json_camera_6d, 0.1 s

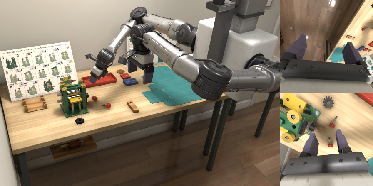R -259 -82 1707, -43 66 62, 40 -48 78, 47. L 0 -74 1189, -7 84 54, -57 -48 67, 94. Base. Camera 1043, 7 -84 -54
{"right": {"position": [-0.259, -0.082, 1.707], "rotation": [-0.812, -0.582, 0.057, 0.400, -0.482, 0.780], "gripper": 0.047}, "left": {"position": [0.000, -0.074, 1.189], "rotation": [-0.816, 0.265, -0.514, -0.574, -0.476, 0.666], "gripper": 0.094}, "base": [0.000, 0.000, 0.000]}

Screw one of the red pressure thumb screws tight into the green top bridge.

{"right": {"position": [-0.257, -0.037, 1.740], "rotation": [-0.586, -0.782, 0.210, 0.695, -0.353, 0.626], "gripper": 0.047}, "left": {"position": [0.000, -0.074, 1.188], "rotation": [-0.816, 0.265, -0.514, -0.574, -0.476, 0.666], "gripper": 0.094}, "base": [0.000, 0.000, 0.000]}
